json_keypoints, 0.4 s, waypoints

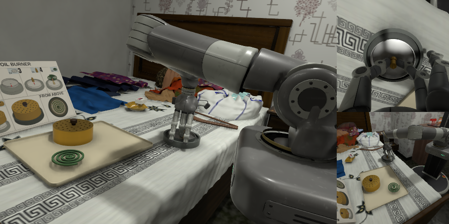R 397 -464 46, 0 -1 -100, -11 99 -1, 12, tips 0 -17 174, 30 97 176, 0 18 177, -30 99 175. Base. Camera 181 500 413, 28 -92 -28, -94 -32 12
{"arm": {"points": [396.3, -463.3, 165.7, 398.5, -479.7, 45.8, 395.0, -448.0, 45.6], "thumb": [0.0, -17.2, 174.3], "index": [30.3, 96.6, 175.5], "middle": [0.0, 18.0, 176.9], "ring": [-30.3, 98.8, 175.1]}, "base": [0.0, 0.0, 0.000]}

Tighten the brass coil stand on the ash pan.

{"arm": {"points": [396.5, -463.9, 158.3, 396.3, -474.0, 38.3, 397.4, -454.0, 38.3], "thumb": [0.0, 3.1, 165.2], "index": [30.3, 94.6, 176.6], "middle": [0.0, -16.3, 159.5], "ring": [-30.3, 95.7, 175.9]}}
